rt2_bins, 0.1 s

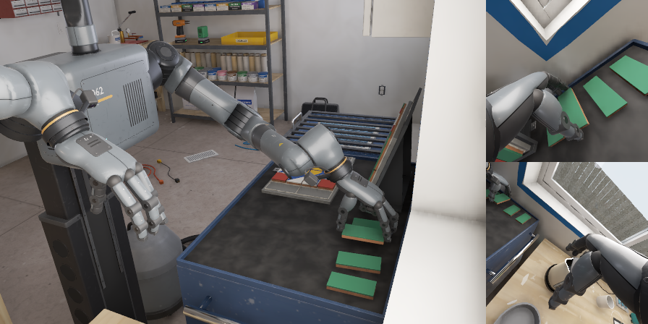R 419 -333 271, -1 0 -100, 100 0 -1, 96, tips 17 -13 122, 29 106 123, 6 107 125, -18 107 121. L 698 85 42, 2 1 -100, -100 -6 -2, 87, tips 17 4 124, 28 -100 125, 6 -100 125, -13 -40 61. Base. Camera 845 -728 597, -43 80 -42, 89 45 -7

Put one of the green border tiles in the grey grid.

0 128 128 128 128 128 128 0 128 128 128 128 128 128 128 128 128 128 128 128 115 139 133 129 129 127 63 128 128 128 128 128 128 128 128 128 128 128 128 128 128 128
